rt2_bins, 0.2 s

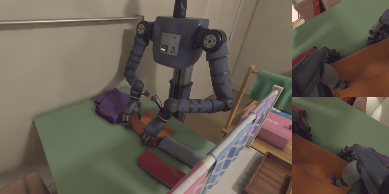R 405 -16 825, -10 26 -96, 98 -16 -15, 70, tips 15 4 124, 21 89 125, 4 89 125, -13 89 122, -27 88 109. L 428 121 825, -18 -22 -96, -97 16 15, 70, tips 15 -4 125, 21 -89 125, 4 -89 125, -13 -90 122, -27 -88 109. Base. Camera 909 486 1441, -66 -54 -53, -65 76 3

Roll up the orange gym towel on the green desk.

0 127 127 127 128 131 128 87 128 130 128 128 126 128 128 125 128 128 128 128 129 127 128 127 128 127 129 129 128 82 128 128 128 128 129 128 128 129 128 128 128 128 129 130 128 128 128 128
